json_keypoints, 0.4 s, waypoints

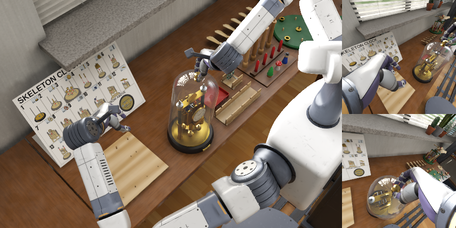R 474 -11 364, 18 19 -97, 71 -71 0, 18, tips 17 28 124, 24 62 126, 6 60 124, -10 43 56, -22 42 51. L 505 297 363, -25 -52 -82, -91 42 0, 21, tips 16 -22 124, 15 -72 126, 6 -43 74, -10 -40 66, -22 -39 59. Base. Camera -87 645 1322, 43 -40 -81, -70 -71 -2
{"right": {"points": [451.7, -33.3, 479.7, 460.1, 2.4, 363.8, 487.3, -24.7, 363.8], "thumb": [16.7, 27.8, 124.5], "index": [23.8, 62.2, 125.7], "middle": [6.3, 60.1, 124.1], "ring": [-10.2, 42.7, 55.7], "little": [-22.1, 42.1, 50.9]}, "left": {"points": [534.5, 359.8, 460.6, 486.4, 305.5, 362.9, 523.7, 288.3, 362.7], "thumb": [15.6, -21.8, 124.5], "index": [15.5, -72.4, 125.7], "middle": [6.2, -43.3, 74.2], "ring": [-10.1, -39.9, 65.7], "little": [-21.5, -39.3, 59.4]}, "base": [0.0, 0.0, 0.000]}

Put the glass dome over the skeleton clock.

{"right": {"points": [450.9, -39.3, 481.5, 464.7, -9.1, 365.6, 480.9, -25.4, 365.6], "thumb": [15.1, 50.0, 117.2], "index": [22.2, 51.6, 121.8], "middle": [6.5, 56.9, 122.9], "ring": [-10.6, 42.2, 56.0], "little": [-21.7, 42.0, 51.2]}, "left": {"points": [533.6, 357.9, 461.7, 485.6, 303.8, 363.8, 522.9, 286.6, 363.6], "thumb": [15.9, -21.7, 124.5], "index": [15.4, -72.2, 125.7], "middle": [6.1, -43.5, 73.8], "ring": [-10.1, -40.0, 65.8], "little": [-21.3, -39.3, 59.1]}}
